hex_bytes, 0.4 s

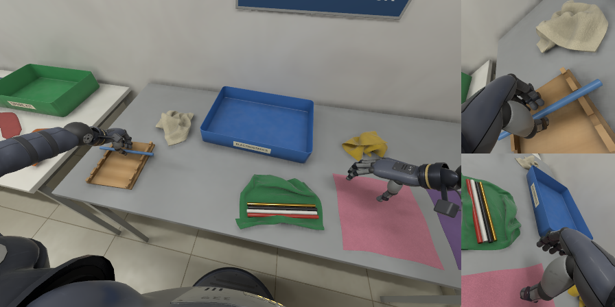R 408 507 267, -5 100 6, -68 -8 73, 80, tips 15 0 124, 21 94 125, 4 94 125, -12 95 121, -28 95 107. L -434 603 492, 0 100 -1, -10 -1 -99, 20, tips 15 -29 125, 21 -64 126, 4 -64 126, -12 -65 121, -28 -67 109. Base. Head 10 52. Camera 640, 0 79 61, 100 0 0

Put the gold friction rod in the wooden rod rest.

8008008008008008002AA8008008008008008008008008008008008008008008008E38445F080180E82BCA7800800800800800800800800800800800800800800800800800800800800
